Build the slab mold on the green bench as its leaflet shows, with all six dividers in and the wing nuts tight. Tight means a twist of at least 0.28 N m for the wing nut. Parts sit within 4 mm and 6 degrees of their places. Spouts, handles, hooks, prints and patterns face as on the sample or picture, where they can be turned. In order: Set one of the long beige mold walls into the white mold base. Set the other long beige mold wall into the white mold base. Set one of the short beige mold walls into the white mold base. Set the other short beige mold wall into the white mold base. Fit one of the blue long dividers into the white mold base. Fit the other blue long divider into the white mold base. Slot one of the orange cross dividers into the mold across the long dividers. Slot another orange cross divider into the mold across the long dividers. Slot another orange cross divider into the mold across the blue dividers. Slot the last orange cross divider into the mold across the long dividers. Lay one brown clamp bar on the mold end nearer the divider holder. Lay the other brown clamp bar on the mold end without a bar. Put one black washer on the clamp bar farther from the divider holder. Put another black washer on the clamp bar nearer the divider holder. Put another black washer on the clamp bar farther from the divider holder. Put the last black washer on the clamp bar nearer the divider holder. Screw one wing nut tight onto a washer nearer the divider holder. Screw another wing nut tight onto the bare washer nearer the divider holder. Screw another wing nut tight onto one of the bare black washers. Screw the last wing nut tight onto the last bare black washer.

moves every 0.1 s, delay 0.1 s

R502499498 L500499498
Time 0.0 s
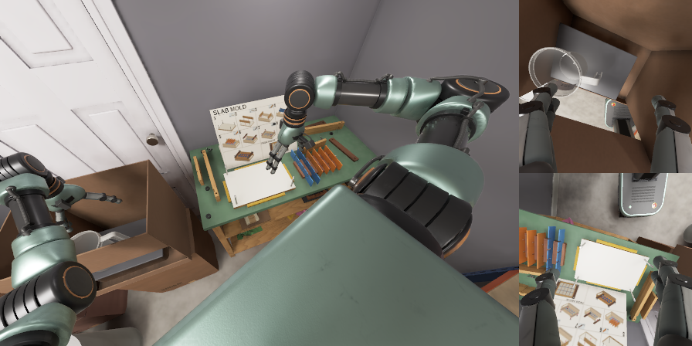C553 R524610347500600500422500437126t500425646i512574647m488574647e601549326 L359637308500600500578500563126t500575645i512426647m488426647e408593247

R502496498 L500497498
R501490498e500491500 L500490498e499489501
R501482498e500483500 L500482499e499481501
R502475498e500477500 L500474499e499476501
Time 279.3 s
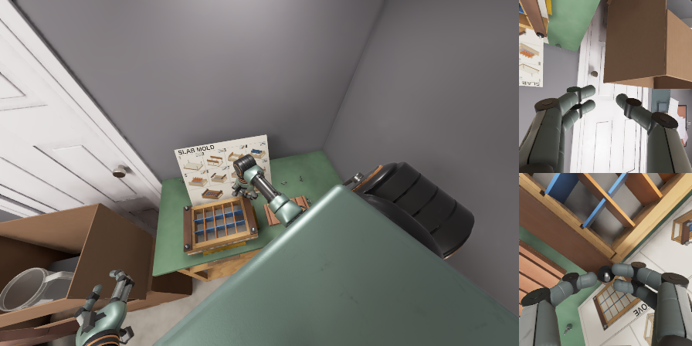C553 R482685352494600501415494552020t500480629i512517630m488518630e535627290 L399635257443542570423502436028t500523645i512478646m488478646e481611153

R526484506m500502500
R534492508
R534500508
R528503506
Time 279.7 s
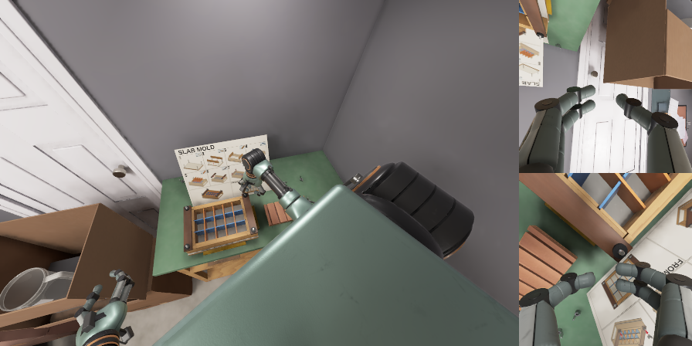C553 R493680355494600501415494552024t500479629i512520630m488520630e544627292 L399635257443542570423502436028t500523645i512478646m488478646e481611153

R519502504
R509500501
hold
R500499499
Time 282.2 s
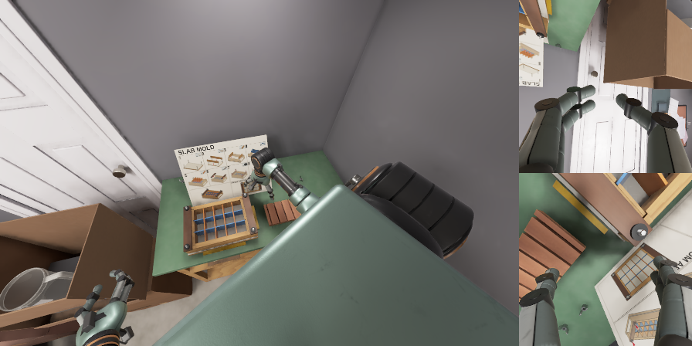C553 R500682357494600501415494552126t500426646i512572647m488572647e553626295 L399635257443542570423502436028t500523645i512478646m488478646e481611153

R507500503500504500500t500509499i500490499m500490499
R509500504500505500500t500507500i500489500m500489500
R512500505500507499500t500506500i500489500m500489500
R518500509500510499500t500506500i500488500m500488500
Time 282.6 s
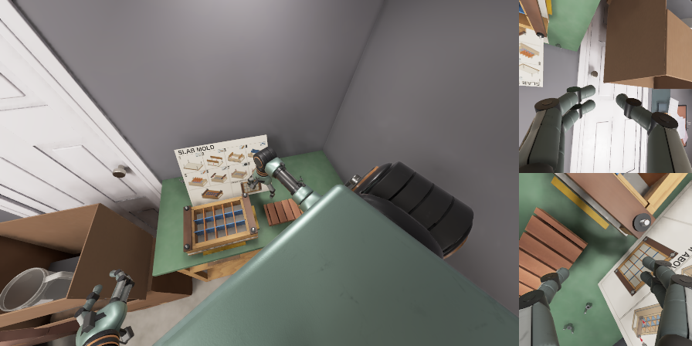C553 R502682358494600501418495557099t500440646i512557647m488557647e555625296 L399635257443542570423502436028t500523645i512478646m488478646e481611153

R524501512500513499500t500507500i500489500m500488500
R529501514500515499500t500507500i500489500m500488500
R531501515500517499500t500508500i500488500m500488500
R533502517500519499500t500508500i500488500m500488500
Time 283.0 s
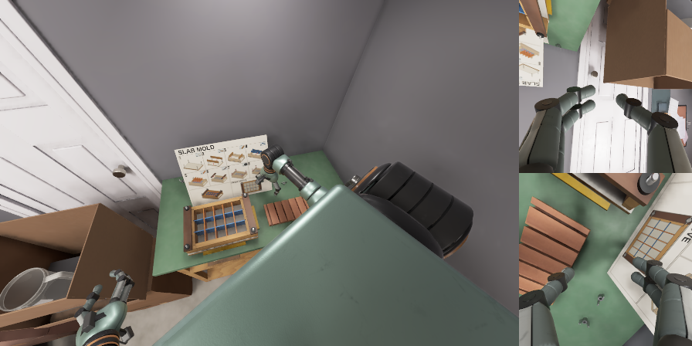C553 R511682363496600501429496570078t500448646i512544647m488543647e562622299 L399635257443542570423502436028t500523645i512478646m488478646e481611153

R534503519500520499500t500509500i500488500m500488500
R534505521500521499500t500509500i500488500m500488500
R533508524499522499500t500509500i500488500m500488500
R528513527499522499500t500512500i500488500m500489500
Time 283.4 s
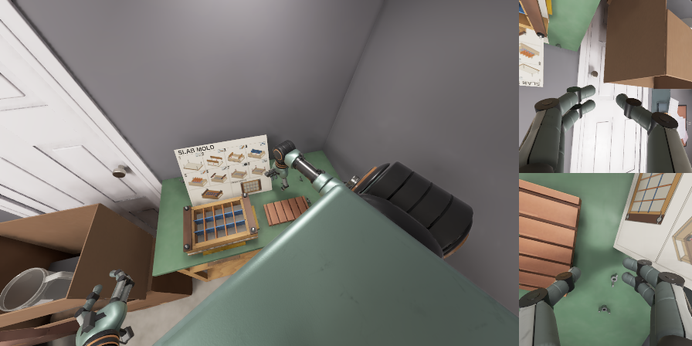C553 R525684371498600502452497588055t500458646i512530647m488529647e571617305 L399635257443542570423502436028t500523645i512478646m488478646e480611153

R521517527500520499500t500512500i500494500m500494500
R513517520500514499500t500512500i500495500m500496500
R506515510500508499500t500513500
R502509503t500503499i500496499m500497499
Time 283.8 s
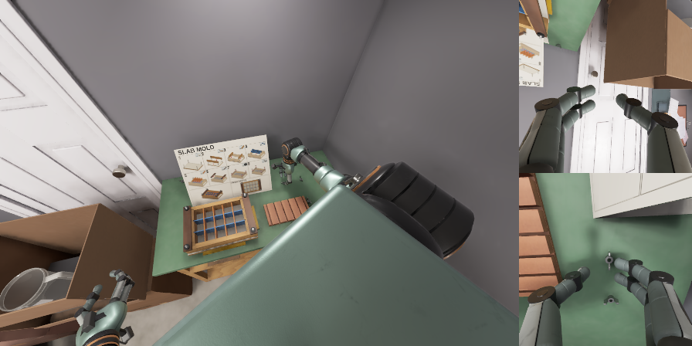C553 R535691382499600501477499597032t500471646i512520647m488520647e567614311 L399635257443542570423502436028t500523645i512478646m488478646e480611153

Rt500503500i500499500m500499500 L500499498
Rt500503499i500498499m500498499
Rt500507499i500497499m500497499
R500500499t500501500i500500499m500500499
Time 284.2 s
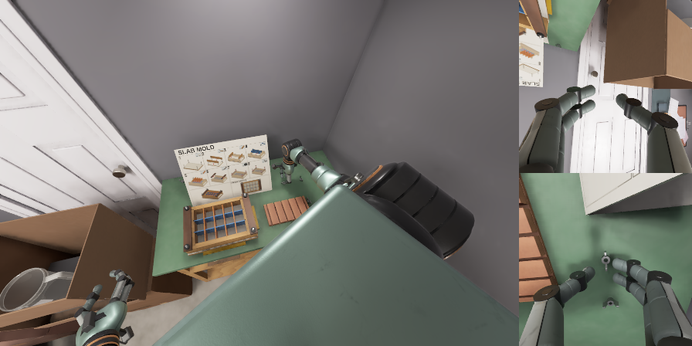C553 R535694383500600501480499598023t500477645i512518647m488518646e566614312 L399635257443542570423502436028t500523645i512478646m488478646e481611153

R500508499t500503499i500498499m500498499
R499517498t500499501i500502501m500502501
R499521498i500502501
R499519498
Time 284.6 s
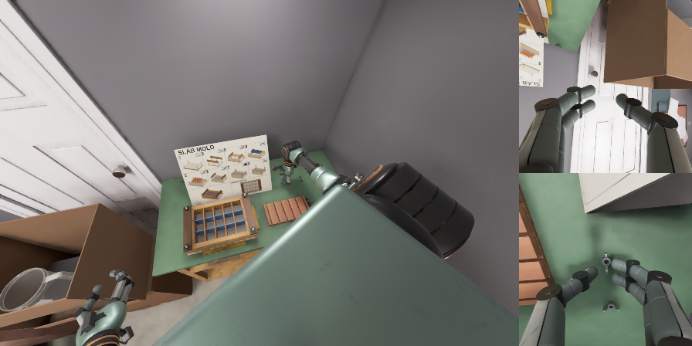C553 R535697383500600501480499598018t500481645i512516646m488516646e564615312 L399635257443542570423502436028t500523645i512478646m488478646e481611153

R500514499
R500507499
R500502499
hold
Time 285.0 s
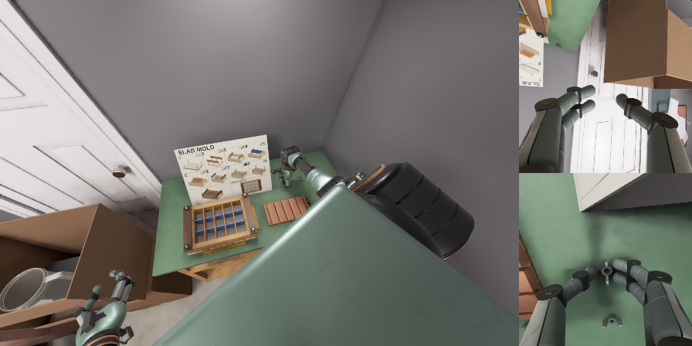C553 R535704383500600501480499598021t500480646i512518646m488518647e560616312 L399635257443542570423502436028t500523645i512478646m488478646e481611153

Rt500501500
hold
Rt500505500i500496500m500496500
Rt500506500i500495500m500495500
Rm500495500
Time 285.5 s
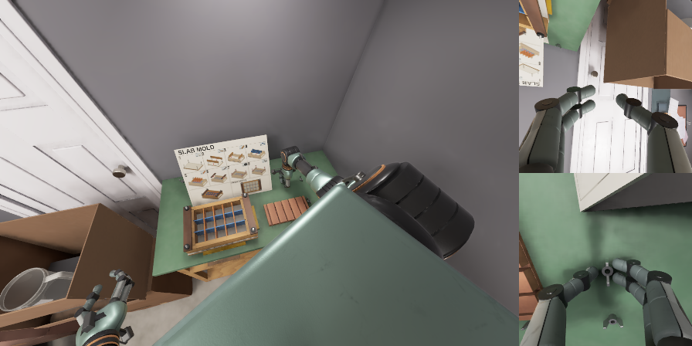C553 R535704383500600501480499598017t500482646i512517647m488517647e560616312 L399635257443542570423502436028t500523645i512478646m488478646e481611153

Rt500506500i500495500m500495500
Rt500506500i500495500m500495500
Rt500506500i500495500m500495500
Rt500503498i500498499m500498499
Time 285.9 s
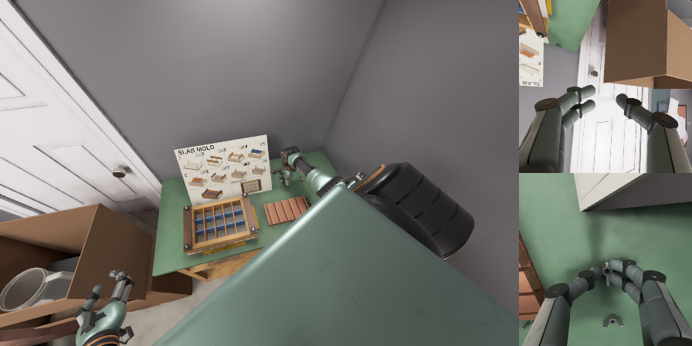C553 R535704383500600501480499598008t500487646i512512647m488512647e560616313 L399635257443542570423502436028t500523645i512478646m488478646e481611153

Rt500508496i500495497m500495497
Rt500512494i500491496m500491496
Rt500514494i500490496m500490496
Rt500513494
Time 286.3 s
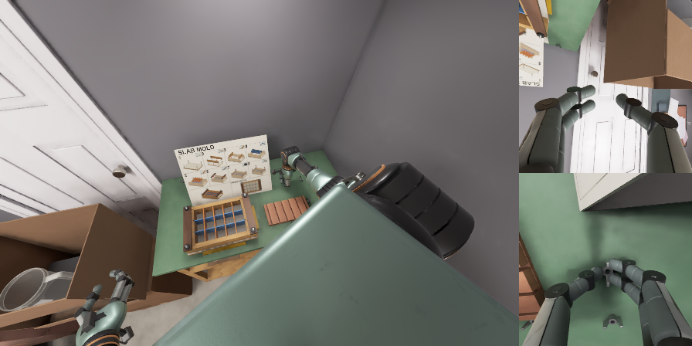C553 R535704383500600501480499598006t500489645i512512646m488511646e560616312 L399635257443542570423502436028t500523645i512478646m488478646e481611153

hold
hold
R500498499i500490496
R500496499
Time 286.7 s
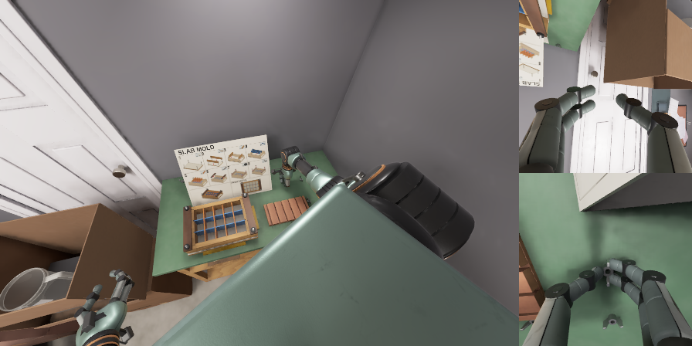C553 R535704383500600501480499598005t500489645i512512646m488511646e560616312 L399635257443542570423502436028t500523645i512478646m488478646e481611153

R500494499
R500491499
R499484498
R497476496
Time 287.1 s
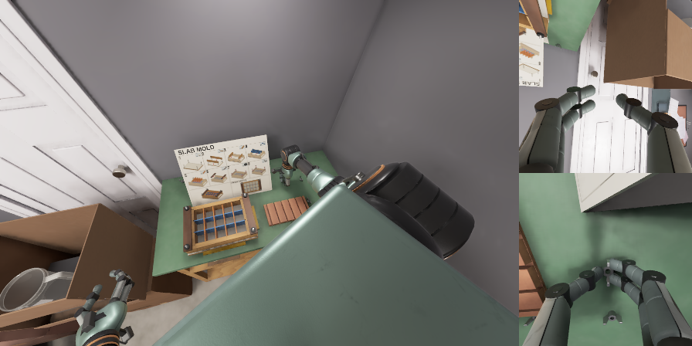C553 R535701383500600501480499598005t500489645i512512646m488511646e561616312 L399635257443542570423502436028t500523645i512478646m488478646e481611153

R490469489
R482463481
R474464475
R469466472501499500500
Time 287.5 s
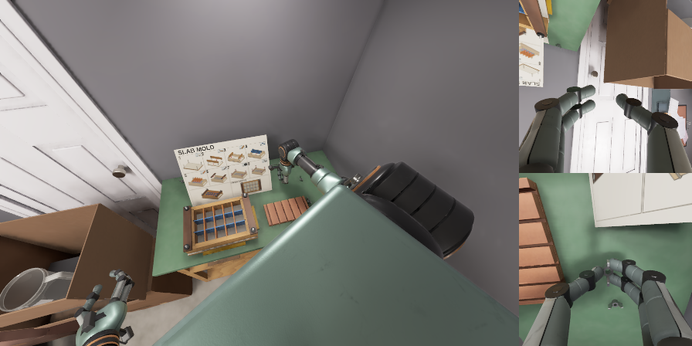C553 R530688377500600501480499598005t500489645i512512646m488511646e567616309 L399635257443542570423502436028t500523645i512478646m488478646e480611153

R464473472
R459477473
R456482475
R455486477
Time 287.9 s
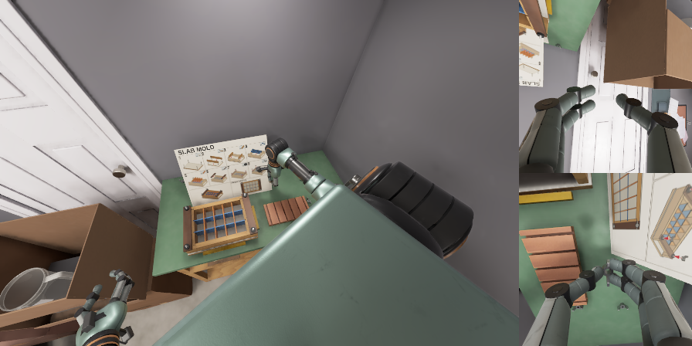C553 R514678367500600502479498598005t500489645i512512646m488511646e564620303 L399635257443542570423502436028t500523645i512478646m488478646e481611153

R453487476500500501500
R453487476
R457488478
R461490480501500500500
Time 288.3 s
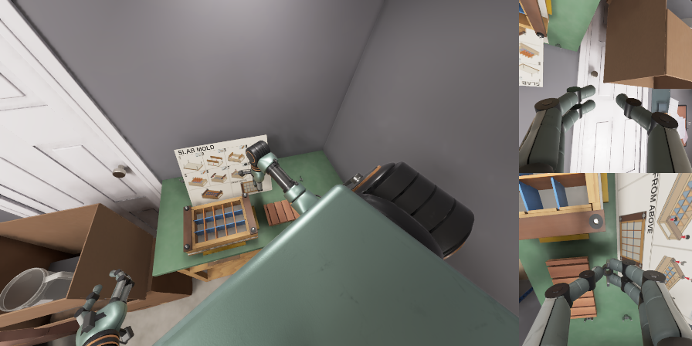C553 R496673358499600502479497598005t500489645i512512646m488511646e549625296 L399635257443542570423502436028t500523645i512478646m488478646e481611153

R473498485
R484505491
R494506496
hold
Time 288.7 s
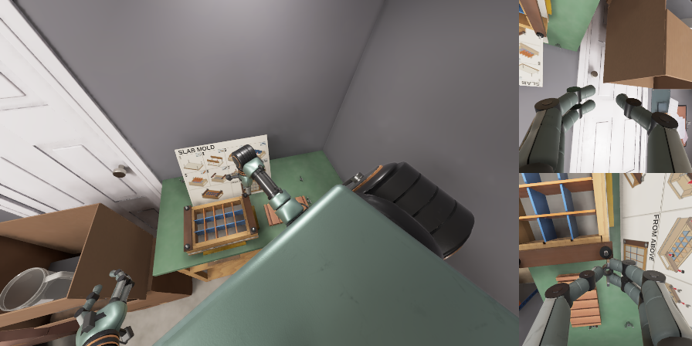C553 R486673353499600503479497598005t500489645i512512646m488511646e536627291 L399635257443542570423502436028t500523645i512478646m488478646e481611153

R501500500
hold
R500500499
R496504498501500500500
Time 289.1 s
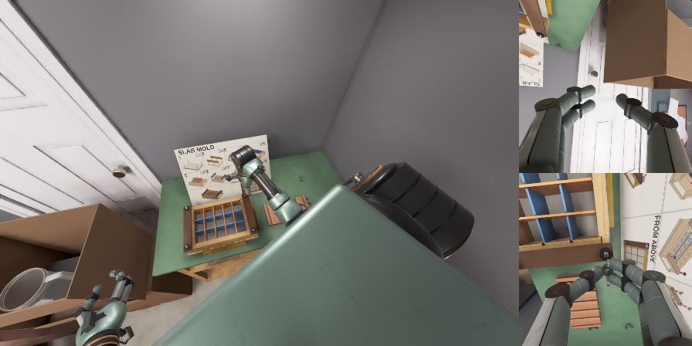C553 R485673353499600503479497598005t500489645i512512646m488511646e535627290 L399635257443542570423502436028t500523645i512478646m488478646e481611153

R493509497502500500500
R493512497502500499500
R496511497502500499500
R499507498
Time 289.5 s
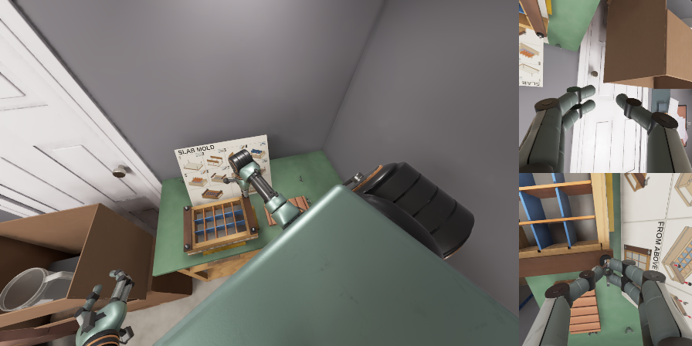C553 R483677352500600505479495598005t500489645i512512646m488511646e533627288 L399635257443542570423502436028t500523645i512478646m488478646e481611153

R500502499
hold
hold
hold
hold
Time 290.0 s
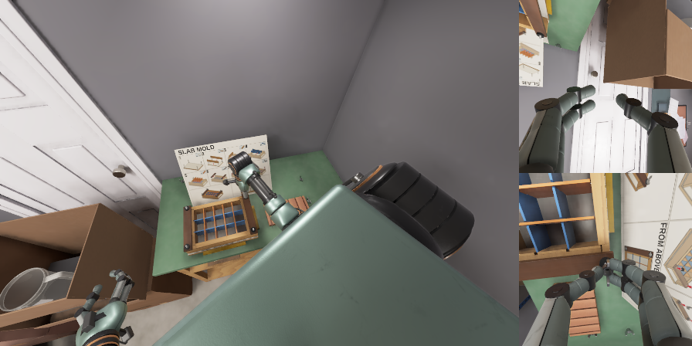C553 R482679352500600506479494598005t500489645i512512646m488511646e532627287 L399635257443542570423502436028t500523645i512478646m488478646e481611153

R501501499
R501503499
R501504499
R500504500
R500504500
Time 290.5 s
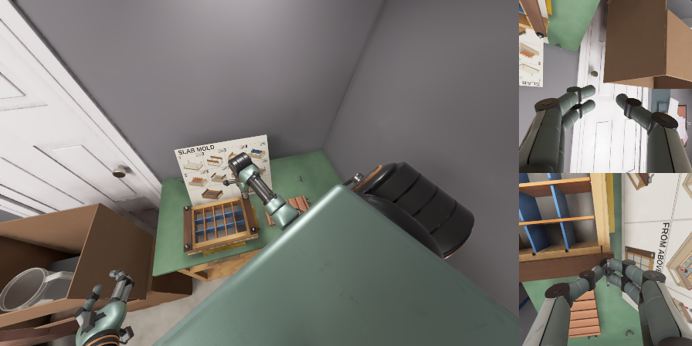C553 R483680352500600506479494598005t500489645i512512646m488511646e532627287 L399635257443542570423502436028t500523645i512478646m488478646e481611153

R500503499
R501499499
hold
Rt500511496i500489496m500490496
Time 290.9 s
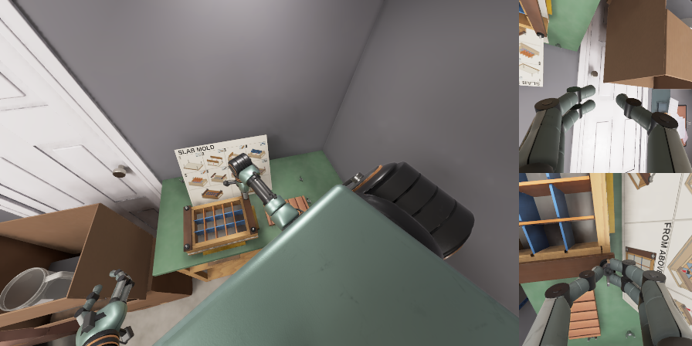C553 R482681352500600506479494598005t500489645i512512646m488511646e532627287 L399635257443542570423502436028t500523645i512478646m488478646e481611153

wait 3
R500499500t500509496i500491497m500492497
R500499501499500500500t500504499i500497499m500497499
R500498502498500500500t500499500i500501500m500501500
R500497503497500500500t500498500i500502500m500502500
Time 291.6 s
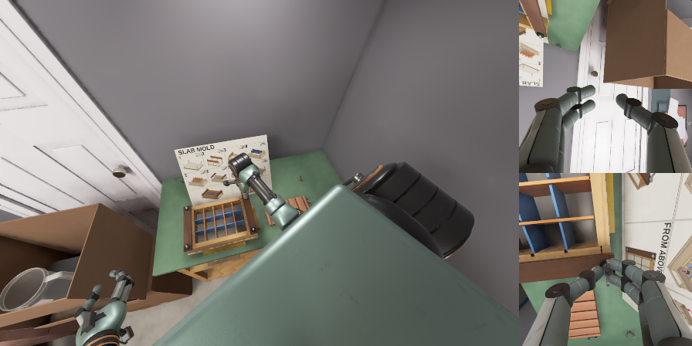C553 R482681352500600505479495598006t500488646i512512647m488511646e532627288 L399635257443542570423502436028t500523645i512478646m488478646e481611153

R500497505497500501500t500497500i500504500m500504500
R498497506497499501500t500497499i500505500m500505500
R490498505498495500500t500490499i500511500m500511500
R481498505499491500500t500489498i500510500m500511500
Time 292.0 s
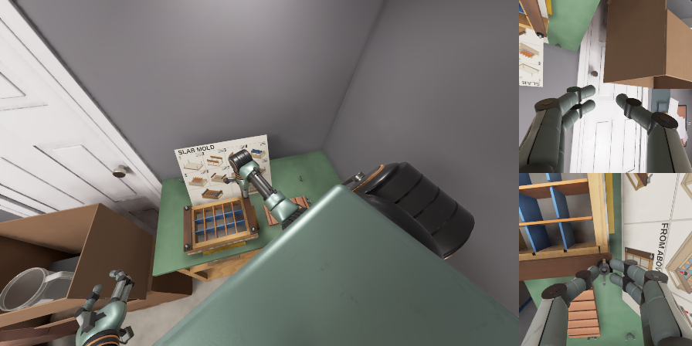C553 R482680354500600501479499598015t500482647i512515647m488514647e532626291 L399635257443542570423502436028t500523645i512478646m488478646e481611153

R479498511500489500500t500490498
R486499516500489500500t500496499
R496500519500488500500t500501500
R506499519500488500500t500505500
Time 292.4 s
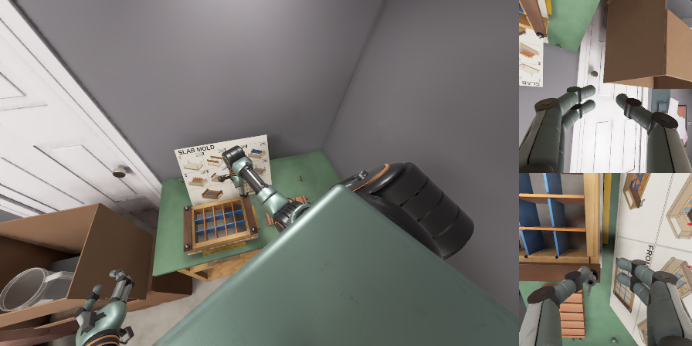C553 R476680358500600500465501594038t500469645i512524647m488524647e525624296 L399635257443542570423502436028t500523645i512478646m488478646e481611153

R515499513501488500500t500507500
R522499506501488500500t500506500
R522500494500488500500t500505500
R520501484500488500500t500501500
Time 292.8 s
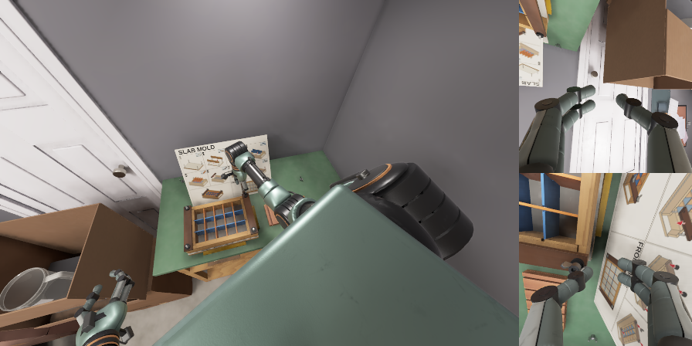C553 R479680363500600500450500587032t500475645i512525647m488525647e528622300 L399635257443542570423502436028t500523645i512478646m488478646e481611153

R510501476500488500500
R500500474500488500500t500496501
R488500478500489500500t500495501
R479499484500489500500t500494501
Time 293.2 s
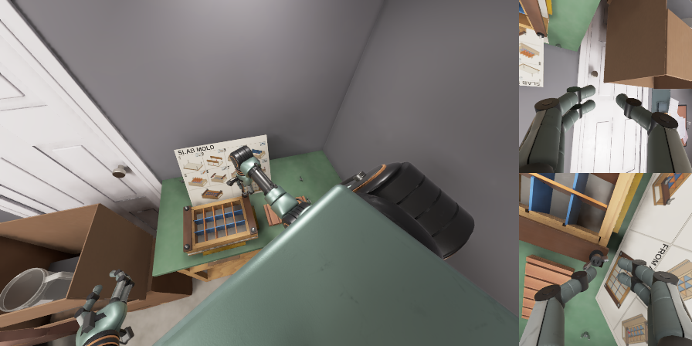C553 R483680356500600500436500577029t500479645i512525647m488525647e532626294 L399635257443542570423502436028t500523645i512478646m488478646e481611153

R475499494499489500500
R476499503500488500500t500497500
R483499513500488500500
R491499519500488500500t500502499
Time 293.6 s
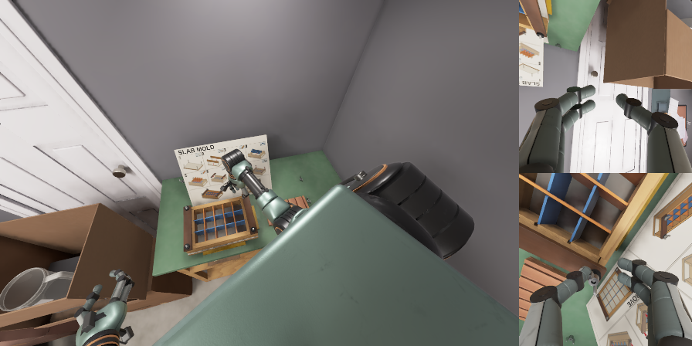C553 R475680353500600500425500566037t500471646i512525647m488525647e525625292 L399635257443542570423502436028t500523645i512478646m488478646e481611153

R503499520500489500500t500504499
R512499517501489500500t500506499
R520499509501489500500
R523500499500488501500t500503500
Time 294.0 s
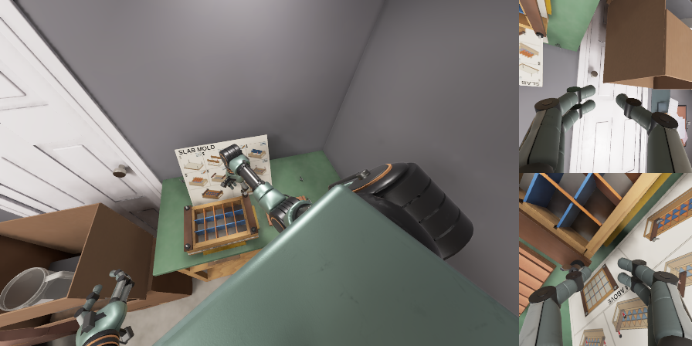C553 R474680360500600500415501553035t500473645i512525647m488525647e524622299 L399635257443542570423502436028t500523645i512478646m488478646e481611153

R522501487500488500500
R516500479500488500500t500498501
R505500475500488500500t500496501
R494500474500488500500t500495501
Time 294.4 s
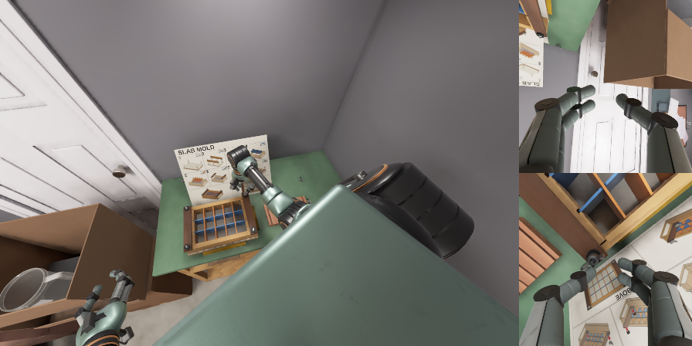C553 R481680357500600500407500538030t500478645i512525647m488525647e530625294 L399635257443542570423502436028t500523645i512478646m488478646e481611152

R484500479500489500500t500495501
R478499488500489500500
R477499500500489500500
R481499509500489500500
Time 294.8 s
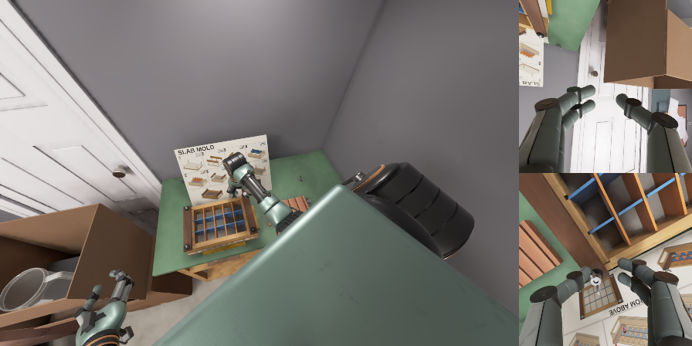C553 R476681349500600500402500522037t500471646i512525647m488525647e526626288 L399635257443542570423502436028t500523645i512478646m488478646e481611153

R489499516500488500500t500504499
R498499520500488500500t500505499
R510498521501488500500t500505499
R518499514500488501500
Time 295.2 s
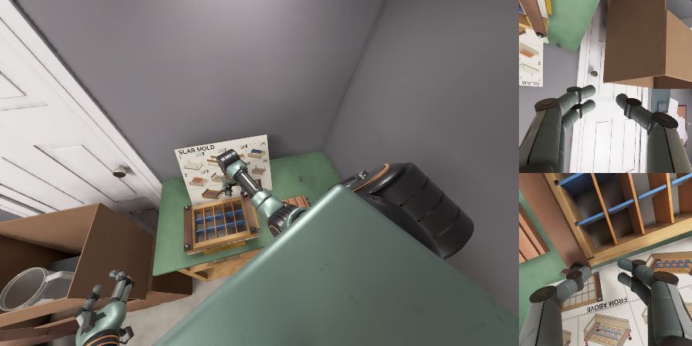C553 R471681354501600499400501505035t500472646i512525647m488525647e522624294 L399635257443542570423502436028t500523645i512478646m488478646e481611154

R524500503500488500500
R525500493500488500500
R519500482500489500500t500497501
R511500476500489500500t500496501
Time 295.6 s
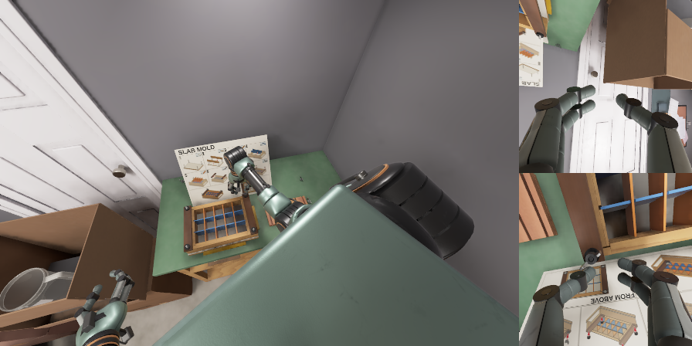C553 R479680356500600500401500488030t500478645i512525647m488525647e528625294 L399635257443542570423502436028t500523645i512478646m488478646e481611153

R500500474500489500500t500495501
R489499477500489500500
R481499485500488500500
R477499494500488500500
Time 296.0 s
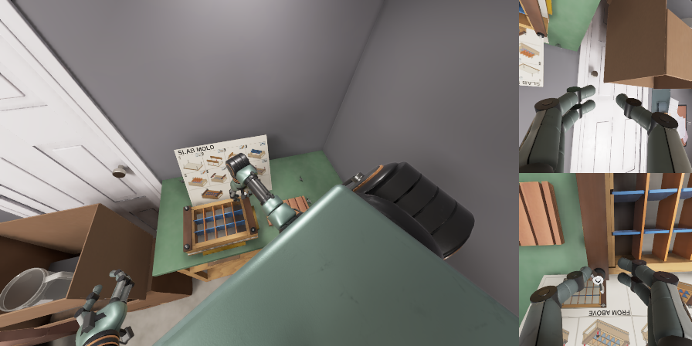C553 R479681347500600500404500473037t500471646i512525647m488525647e529627286 L399635257443542570423502436028t500523645i512478646m488478646e481611153

R480499506500489500500t500503499
R486499514500489500500t500505499
R495498521501488501500t500505499
R505499521500488501500
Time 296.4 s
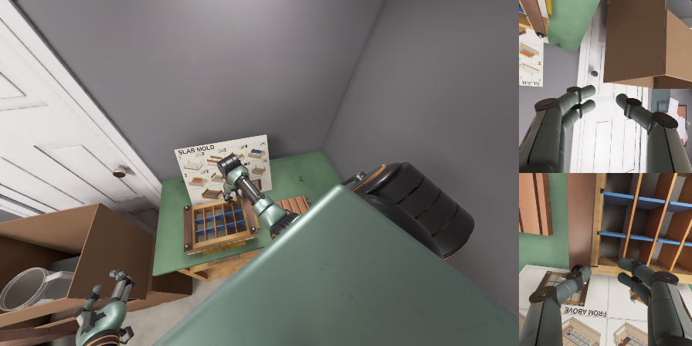C553 R472681348501600499410501457036t500472646i512525647m488525647e523625288 L399635257443542570423502436028t500523645i512478646m488478646e481611154

R516500517500488501500
R522500509500489500500
R524500498501493500500t500497501
R521500490t500496501
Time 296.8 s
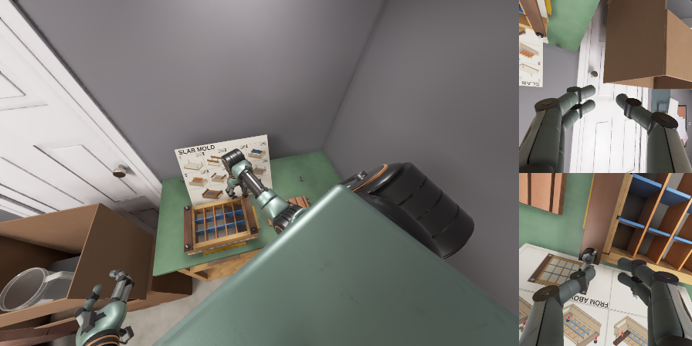C553 R477681354500600499418500443030t500478644i512525647m488525647e527625292 L399635257443542570423502436028t500523645i512478646m488478646e481611153

R513500492t500495501
R505500500t500496501
R500500505
R499501506
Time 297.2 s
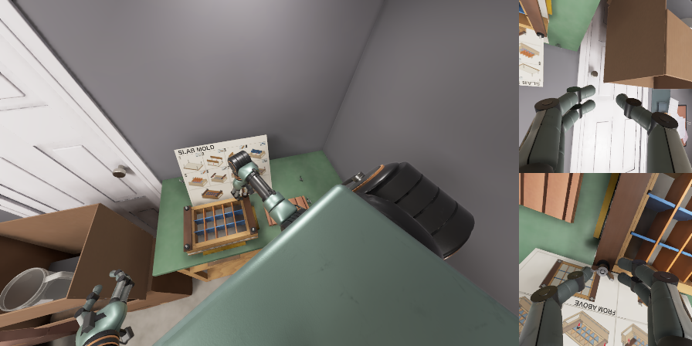C553 R481681352500600500419500441035t500473645i512525647m488525647e531627291 L399635257443542570423502436028t500523645i512478646m488478646e481611153

R499500504t500501500
hold
hold
hold
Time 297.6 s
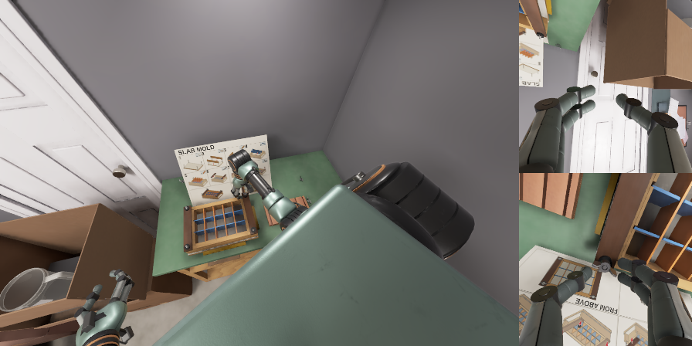C553 R481681354500600500419500441035t500473646i512525647m488525647e531626292 L399635257443542570423502436028t500523645i512478646m488478646e481611153

hold
R501499500500504500500t500505500i500496500m500496500
R501499500500508500500t500506500i500495500m500495500
R501499500500510500500t500506500i500495500m500495500
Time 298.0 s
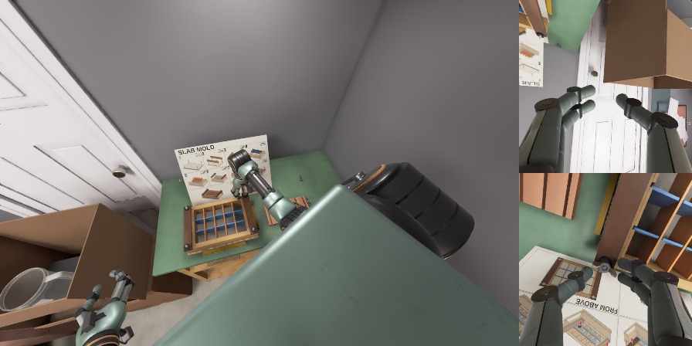C553 R481681354500600500418500443033t500474646i512524647m488524647e531626292 L399635257443542570423502436028t500523645i512478646m488478646e481611153

R501499499500511500500t500506500i500495500m500495500
R501499499500516500500t500502500i500498500m500498500
R502499499500523500500t500504498i500497499m500497499
R502499500500533500500t500502500i500497500m500497500
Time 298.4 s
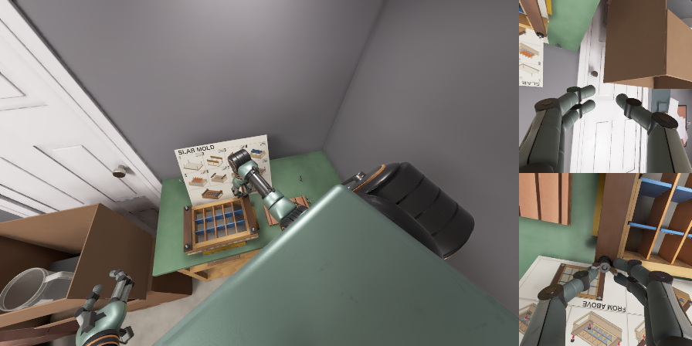C553 R481681354500600500409500458020t500481646i512519647m488519647e531626292 L399635257443542570423502436028t500523645i512478646m488478646e481611153

R503499500500542500500t500505498i500497499m500497499
R503499499500547501500t500509497i500494498m500494498
R503499498500549501500t500508498m500496499
R503499498500548500500t500505499i500496499m500498500
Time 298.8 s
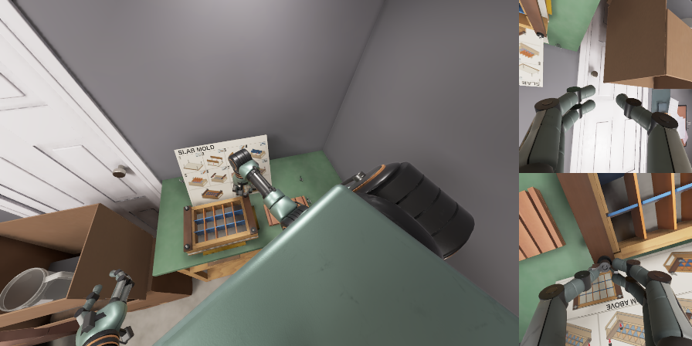C553 R482681354500600500401500511015t500484645i512517646m488515646e532626292 L399635257443542570423502436028t500523645i512478646m488478646e481611153

R502499498500547500500
R501499498501548500500
R501499497501548500500t500502499i500498500
R501499497500548500500t500502500
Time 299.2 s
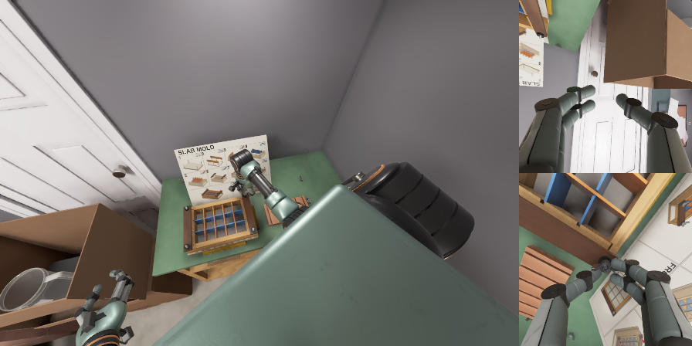C553 R483682354500600500429500571011t500486645i512515646m488513646e533626292 L399635257443542570423502436028t500523645i512478646m488478646e481611153

R501499497500548500500t500501500
R501499497500549500500
R500499497500549500500t500500499
R500499497500549500500i500499500m500501501
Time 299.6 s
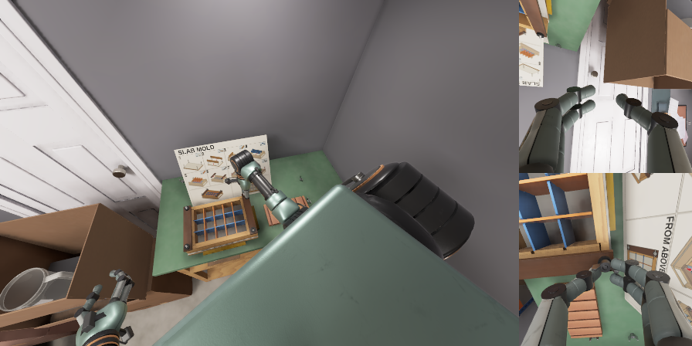C553 R484681353500600500489500599012t500485645i512515646m488513646e533627291 L399635257443542570423502436028t500523645i512478646m488478646e481611153

R500499497500546500500
R499499497501537500500t500499500
R499499498501526500500m500501500
R501499499500496500500
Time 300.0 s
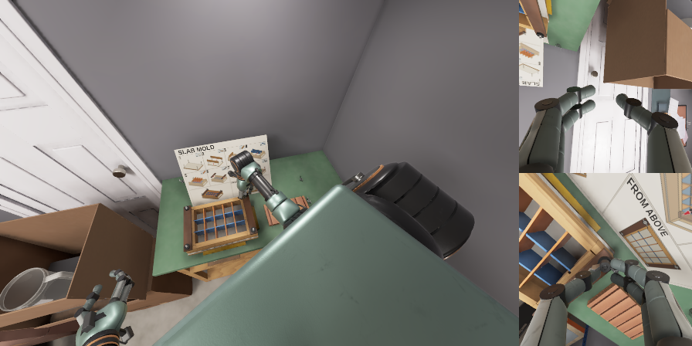C553 R484681352500600500548500588013t500485645i512515646m488514646e533627290 L399635257443542570423502436028t500523645i512478646m488478646e481611153

R501499500
hold
hold
hold
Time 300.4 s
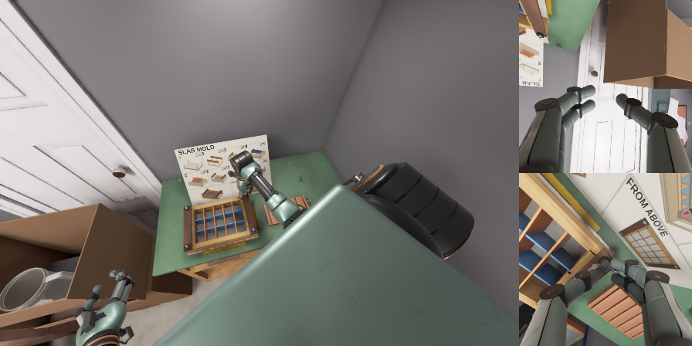C553 R484681352500600500544500590014t500484645i512515646m488515646e533627290 L399635257443542570423502436028t500523645i512478646m488478646e481611153

R500498499500496500500i500501500
R500496499500492500500t500498501i500502500m500502500
R501486499500493500500t500494501i500505500m500505500
R506477501500499500500t500492500i500507500m500507500
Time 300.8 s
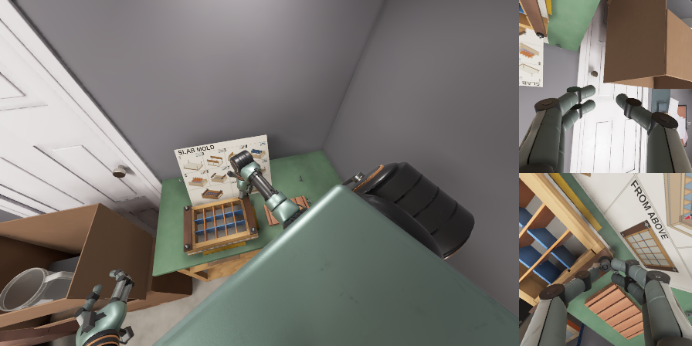C553 R484681352500600500538500592016t500483645i512516646m488516646e533627290 L399635257443542570423502436028t500523645i512478646m488478646e481611153

R522481510500507500500t500493500m500506500
R540493519500513500500t500496500
R551504524500517500500
R554510526500518500500
